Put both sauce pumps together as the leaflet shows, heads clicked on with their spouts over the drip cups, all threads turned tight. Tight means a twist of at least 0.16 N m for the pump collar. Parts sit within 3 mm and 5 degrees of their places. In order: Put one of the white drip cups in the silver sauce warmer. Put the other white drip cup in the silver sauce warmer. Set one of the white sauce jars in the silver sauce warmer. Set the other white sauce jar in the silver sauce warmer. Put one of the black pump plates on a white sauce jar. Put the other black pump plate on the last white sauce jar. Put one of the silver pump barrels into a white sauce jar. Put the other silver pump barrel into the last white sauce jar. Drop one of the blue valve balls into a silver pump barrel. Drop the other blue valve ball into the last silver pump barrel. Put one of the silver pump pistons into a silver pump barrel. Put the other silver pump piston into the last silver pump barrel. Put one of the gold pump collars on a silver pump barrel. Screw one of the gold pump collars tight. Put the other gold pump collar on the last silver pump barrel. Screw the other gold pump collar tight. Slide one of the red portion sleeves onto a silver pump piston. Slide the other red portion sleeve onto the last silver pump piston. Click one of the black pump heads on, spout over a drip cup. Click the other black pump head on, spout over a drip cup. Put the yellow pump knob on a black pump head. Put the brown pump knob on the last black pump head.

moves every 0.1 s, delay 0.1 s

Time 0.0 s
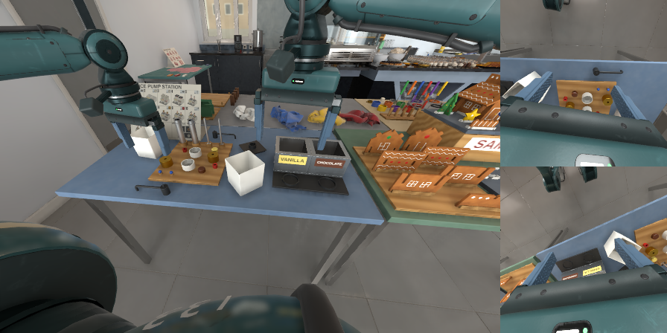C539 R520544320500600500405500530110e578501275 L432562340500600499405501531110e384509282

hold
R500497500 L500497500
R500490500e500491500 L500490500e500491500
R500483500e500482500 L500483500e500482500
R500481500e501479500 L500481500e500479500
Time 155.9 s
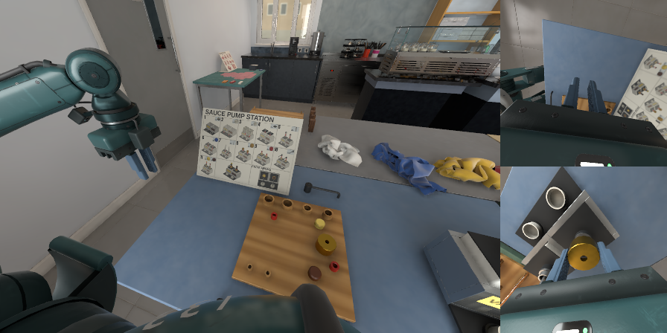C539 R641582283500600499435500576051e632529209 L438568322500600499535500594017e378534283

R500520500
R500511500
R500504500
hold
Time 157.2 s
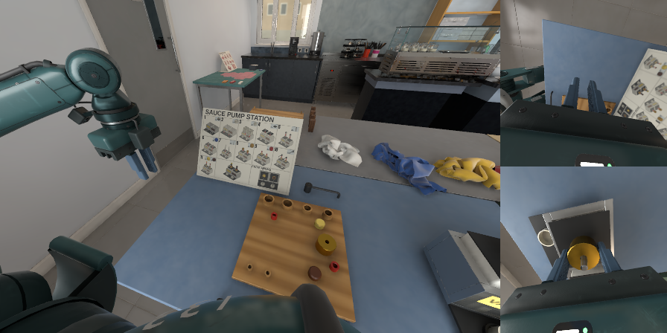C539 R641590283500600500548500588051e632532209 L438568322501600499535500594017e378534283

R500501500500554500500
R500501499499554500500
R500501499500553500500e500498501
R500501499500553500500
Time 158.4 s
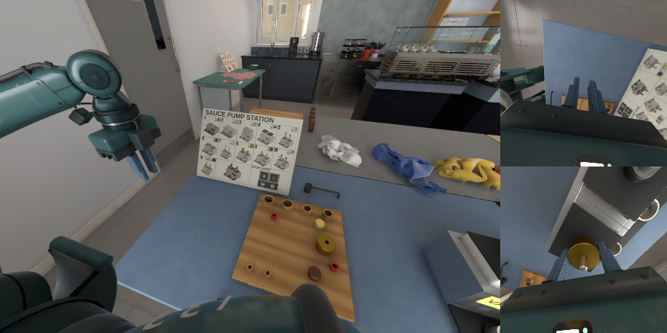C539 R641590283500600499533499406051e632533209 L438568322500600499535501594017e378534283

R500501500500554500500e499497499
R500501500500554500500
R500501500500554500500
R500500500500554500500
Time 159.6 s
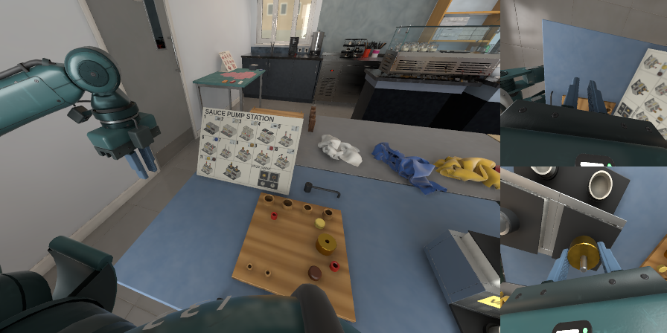C539 R641590283499600499403499476051e632532209 L438567322500600499535501594017e378534283

hold
hold
R499500500500489500500e500497501
R499500500500468500500
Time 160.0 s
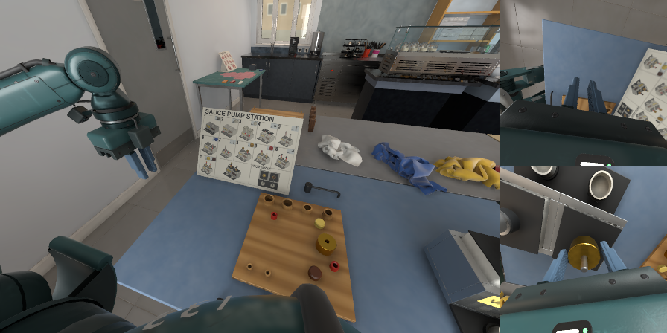C539 R641590283499600499403499475061e632532209 L438567322500600499535500594017e378534283

R500500500500453500500
R501501499500450500500
R500500500500449500500
R500500500500449500500e500499499
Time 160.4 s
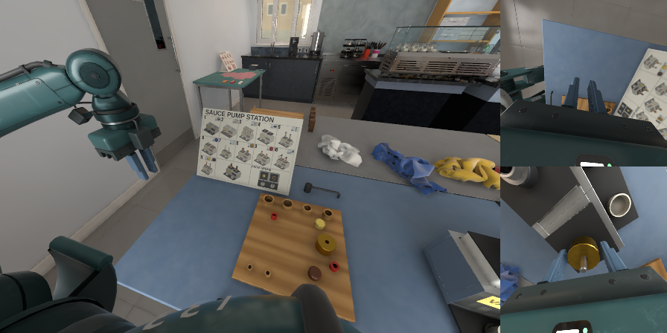C539 R641590282500600499440499420061e632533209 L438568322500600499535501594017e378534283

R500500500500448500500
R500500500501448500500
R500500500500448500500
R500500500500449500500e499497500
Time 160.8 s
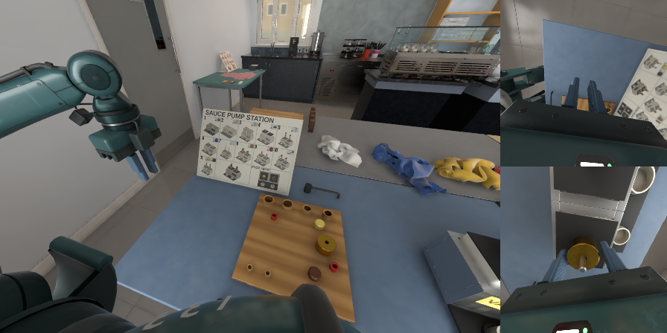C539 R641591282500600500521500402061e632534209 L438568322500600499535500594017e377534283

R500500500500449500500
R500499501500449500500
R500500500500448500500
R500501500500448500500
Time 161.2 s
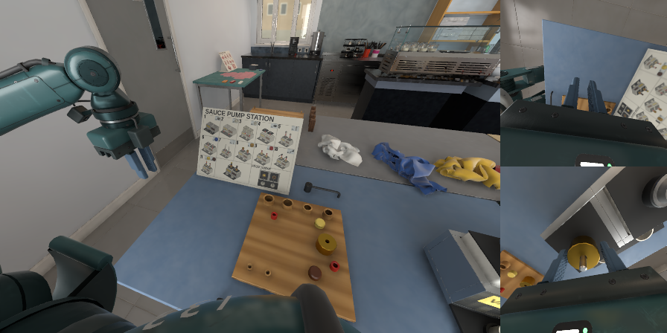C539 R641590283500600499577500436061e632532209 L438567322500600499535500594017e378534283

R500500499500448500500
R500500500500449500500
R500500500500449500500e500498500
R500500500500449500500
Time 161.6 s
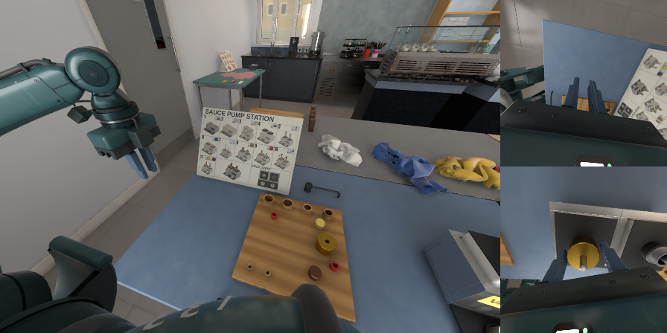C539 R641590282500600500600500507061e632533209 L438567322500600499535500594017e378534283

R499500500500449501500
R500501500500448501500
R500500500500448500500
R500499500500449500500
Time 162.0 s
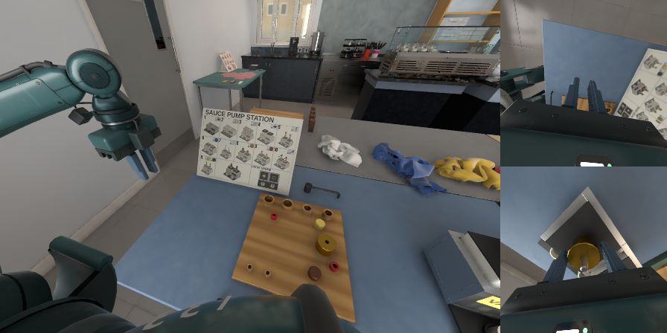C539 R641591282499600499567501574061e632533209 L438568322500600499535501594017e378534283

R500500500500449500500e500498501
R500500500500449500500
R500500501500448500500
R500501500500448500500
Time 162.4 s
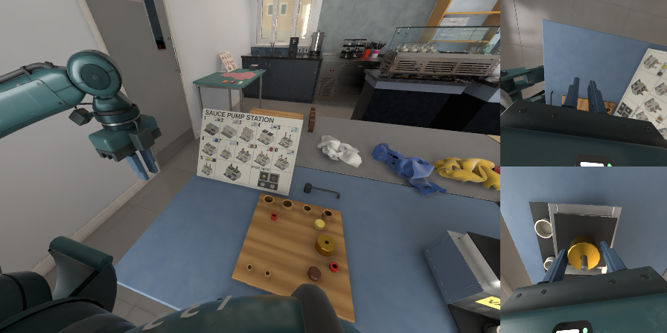C539 R641591282500600499497501600061e632534209 L438568322500600499535500594017e378534283

R500500500500461500500
R500500499500481500500
R500500500500495500500
hold
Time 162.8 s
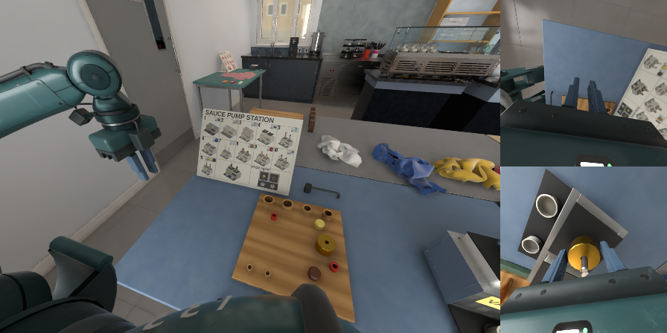C539 R641591282500600499453500588061e633534209 L438568322500600499535501594017e378534283

R500500500500500500486
hold
hold
hold
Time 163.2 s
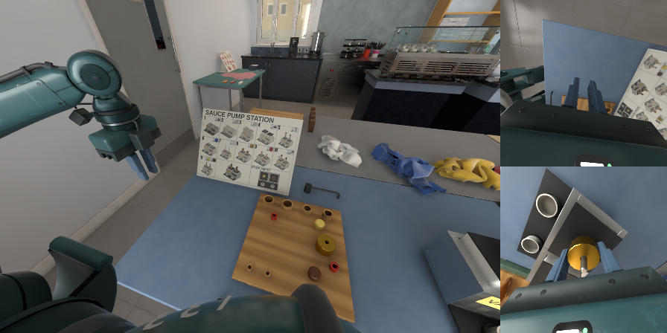C539 R641591282500600499452500588052e633534209 L438568322500600499535501594017e378534283

R500500500500512500500
R500500500500532500494e499495500
R500500500500546500500
R500500500500551500500
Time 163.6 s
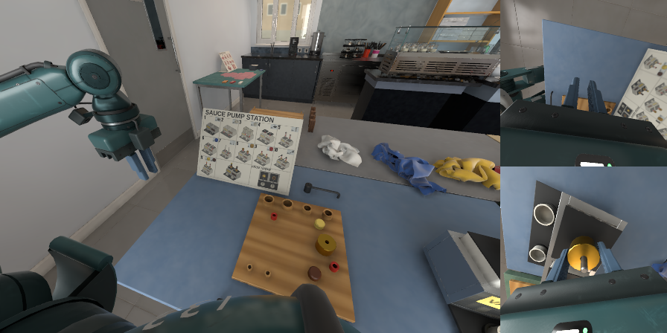C539 R641590282500600499491500600052e632533209 L438568322500600499535501594017e378534283

R500500500500551500500
R500500500500552500500
R500500500500552500500
R500500500500551500500
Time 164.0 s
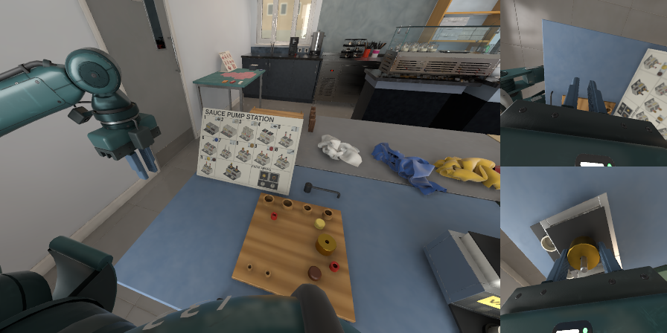C539 R641590283500600500562501578052e632533209 L438568322500600499535500594017e378534283

R500500500500551500500
R500500500500551500500e500498501
R500500499500552500500
R500500499500552500500
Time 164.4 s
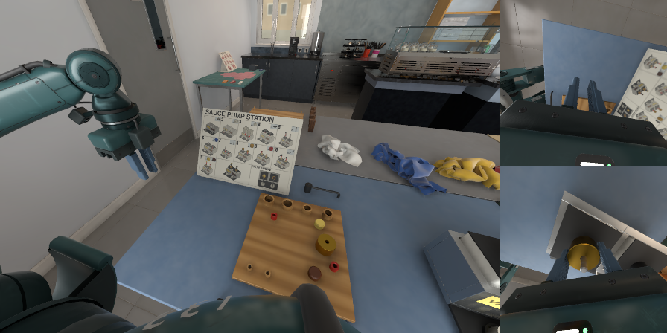C539 R641591283500600500599500514052e632533209 L438568322501600499535500594017e378534283

R500500500500551500500
R500500500500551500500e499496500
R500500500500552500500
R500500500500552500500
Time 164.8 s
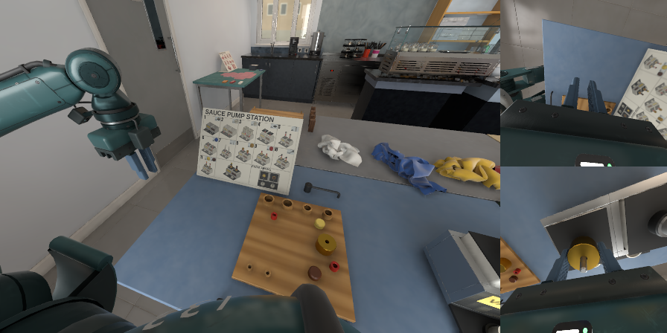C539 R641590283500600500586500449052e632532209 L438567322500600499535501594017e378534283

R500500500500551500500
R500500500500551500500
R500500500500552500500
R500500500500551500500
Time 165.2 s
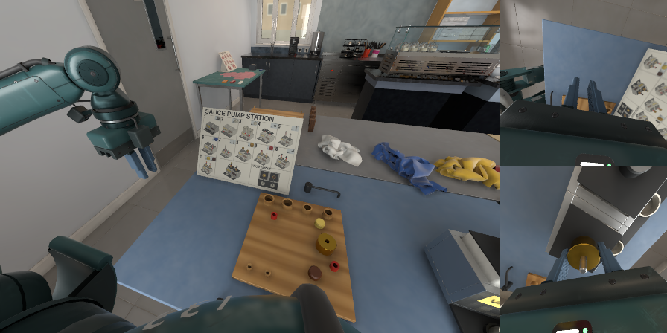C539 R641590283500600500527500404052e632532209 L438567322500600499535500594017e378534283

R500500500500551500500
R500500500500551500500e500497500
R499500500500552500500
R499500500500552500500
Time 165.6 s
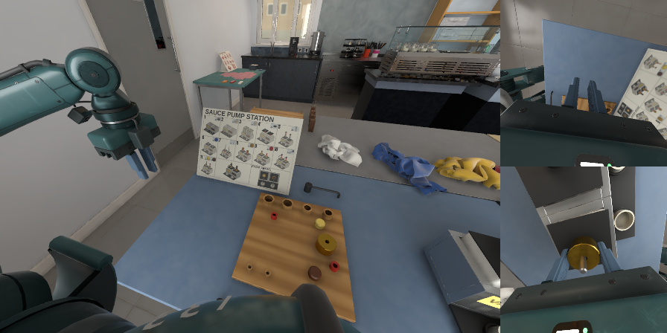C539 R641591282500600500453500412052e632533209 L438568322501600499535500594017e378534283

R500500500500551500500
R500500500500551500500
R500500500500540500500
R500500500500520500500
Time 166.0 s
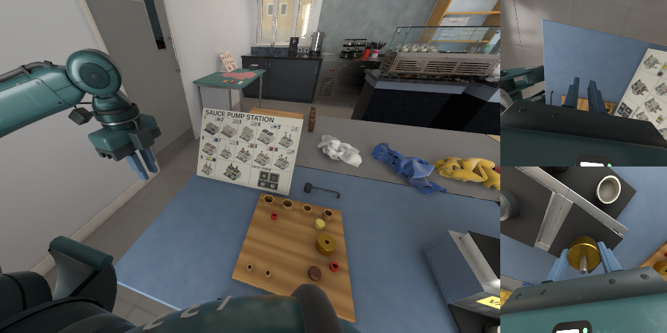C539 R641591282500600500404500471052e632533209 L438568322500600499535501594017e378534283

R500500500500506500500
hold
hold
R500500500500499500510
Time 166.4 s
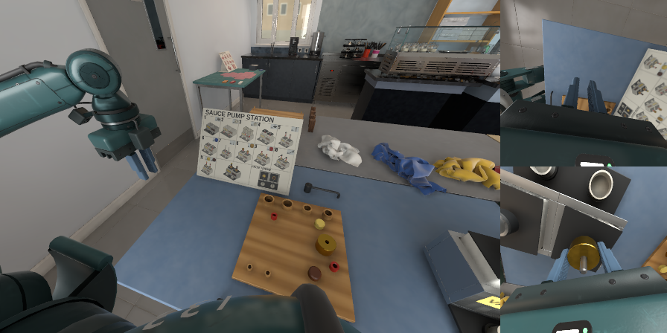C539 R641591282500600500403500477052e632533209 L438568322500600499535500594017e378534283

R500500500500499500509
hold
hold
R500500500500489500500e500497502
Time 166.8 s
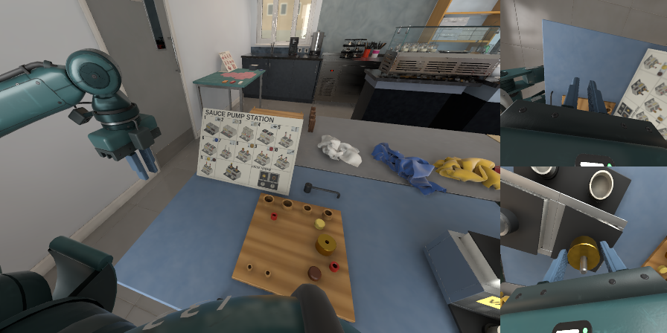C539 R641591282500600500403500476061e632533209 L438568322500600499535500594017e378534283

R500500500500469500500
R500500500500454500500
R500500500500449500500
R500500500500448500500
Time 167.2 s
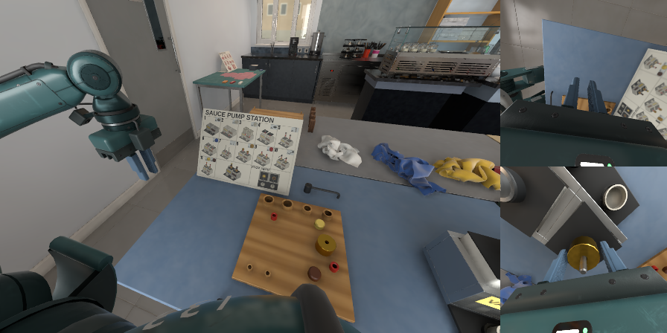C539 R641592282500600499425500433061e632533209 L438568322500600499535500594017e378534283

R500500500500448500500e499497500
R500500500500449500500
R500499501500449500500
R500500500500449500500
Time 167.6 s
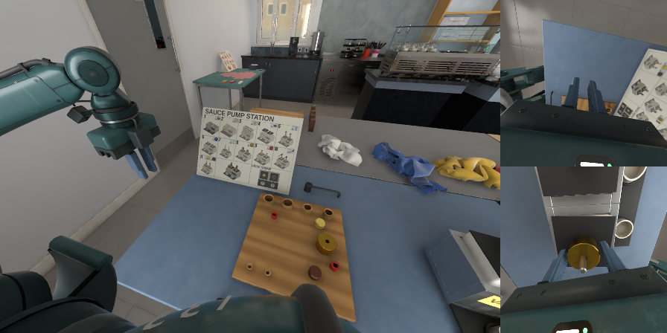C539 R641590283500600500493500400061e632532209 L438567322500600499535501594017e378534283

R501500500500448500500
R500500500500448500500
R500500500500449500500e500498499
R500500500500449500500
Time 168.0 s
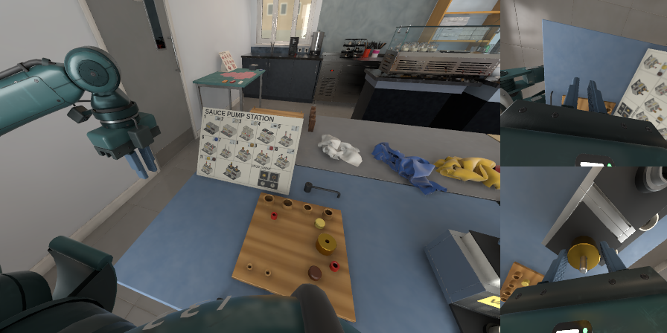C539 R641590283500600499564500423061e632533209 L438567322500600499535500594017e378534283

R500500500500448500500
R500501500500448500500
R500500500500448500500
R500500500500449500500
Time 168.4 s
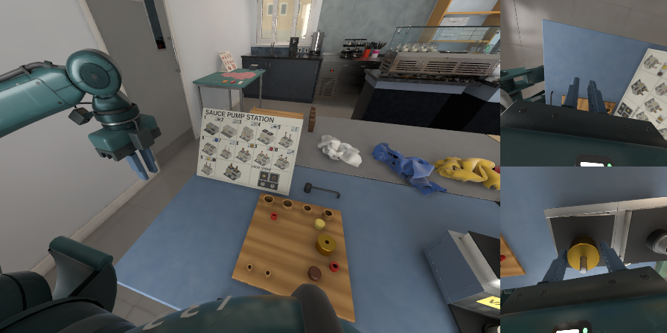C539 R641591283500600499599500489061e632533209 L438568322500600499535501594017e378534283

R500500500500449500500e500499500
R500500500500449501500
R500500500500448501500
R500500500500448500500
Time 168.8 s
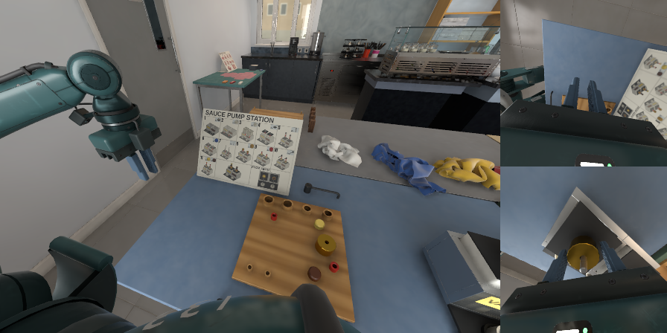C539 R641592283499600499580501561061e632534209 L438568322500600499535500594017e378534283

R500500500501449500500
R500500500500449500500e499497499
R500500500500449500500
R500499500500449500500
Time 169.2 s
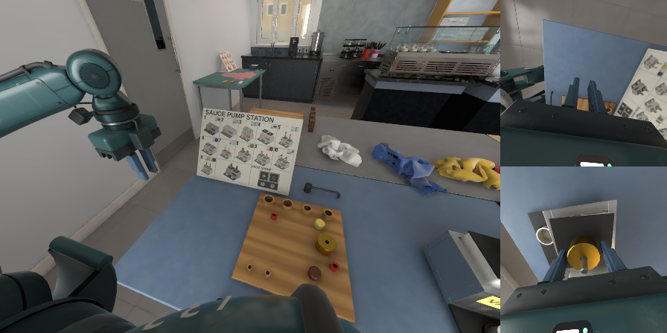C539 R641591283500600500515500599061e632533209 L438568322500600499535501594017e378534283

R500500499500449500500
R500500500500460500500
R500500500500480500500
hold
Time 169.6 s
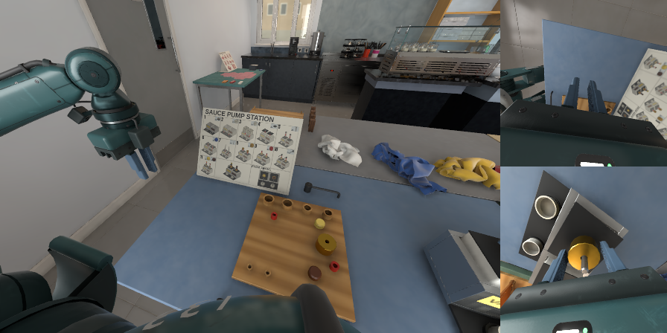C539 R641591282500600500452500588061e632533209 L438567322500600499535500594017e378534283

hold
R500500500500500500486
hold
hold
hold
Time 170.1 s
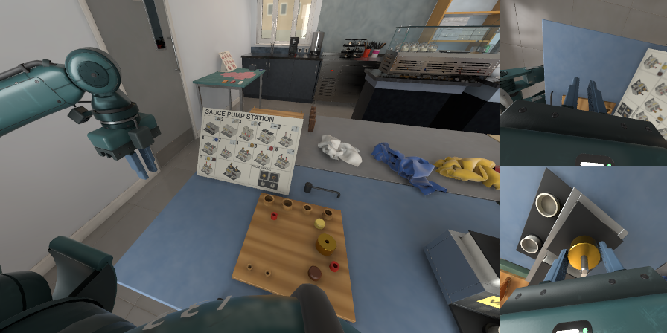C539 R641591282500600500452500588052e632533209 L438567322500600499535501594017e378534283

hold
R500500500500500500494
R500500500500512500500
R500500500500532500500
R500500500500546500500e500498501
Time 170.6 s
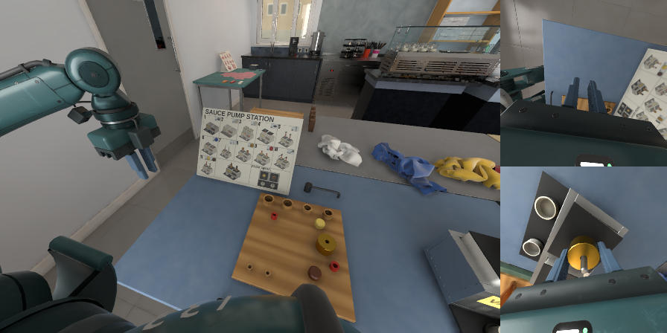C539 R641591282500600500472500596052e632534209 L438567322500600499535501594017e378534283

R500500500500551500500
R500500500500551500500
R500500500500551500500
R500500500500551500500e500498502
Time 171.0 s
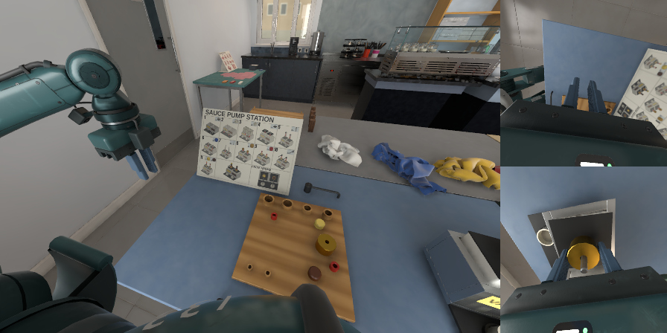C539 R641591282500600500536500593052e632534209 L438568322500600499535500594017e378534283

R500500500500552500500
R500500500500552500500
R500500500500552500500
R500501500500551500500
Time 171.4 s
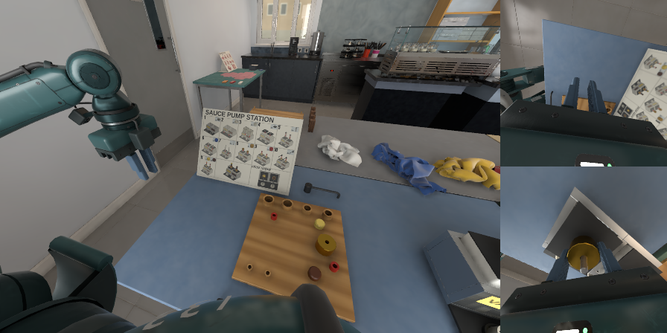C539 R641591282500600500591500542052e632534209 L438568322500600499535500594017e378534283

R500501500500551500500e500498502
R500501500500552500500
R500501500500551500500
R500501500500552500500
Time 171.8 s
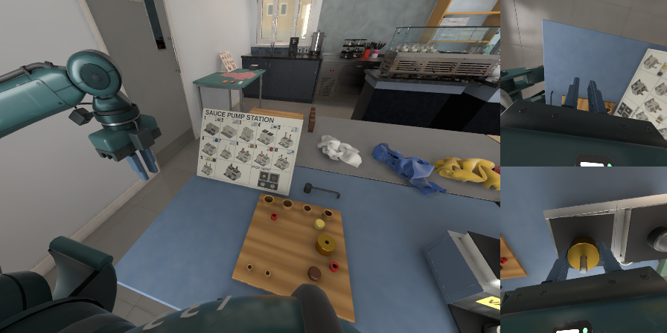C539 R641592283500600500591500459052e632534209 L438568322500600499535500594017e378534283

R500501500500552500500
R500501500500552500500e499496500
R500501500500552500500
R500501500500552500500
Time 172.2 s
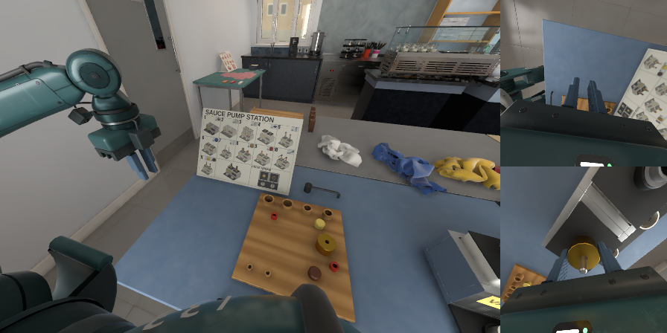C539 R641591283500600500546500411052e632532209 L438568322500600499535501594017e378534283

R500501500500551500500
R500501500500551500500
R500501500500552500500
R500501500500552500500
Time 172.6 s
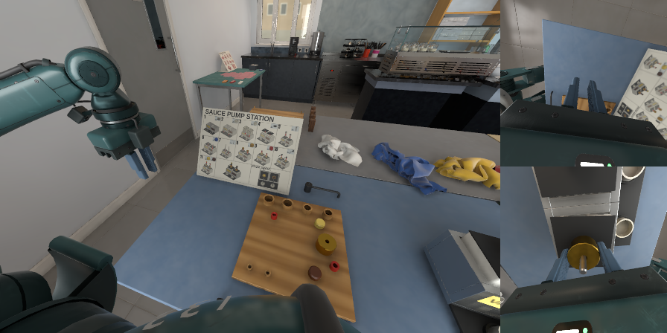C539 R641591283500600499471499404052e632532209 L438567322500600499535500594017e378534283

R500501500500551500500e500498501
R499501500500551500500
R499501500500551500500
R500501500500540500500
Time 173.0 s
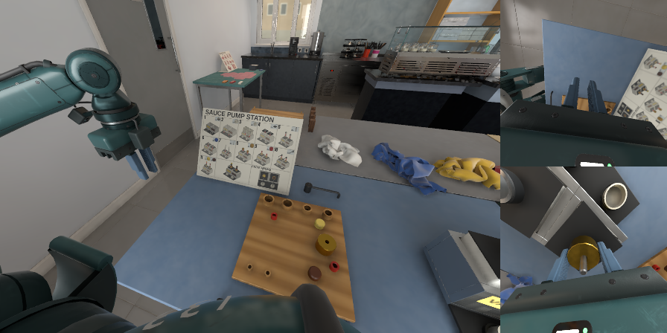C539 R641591283500600499413500450052e632533209 L438568322500600499535500594017e378534283

R500500500500520500500
hold
R499500500500501500500
hold
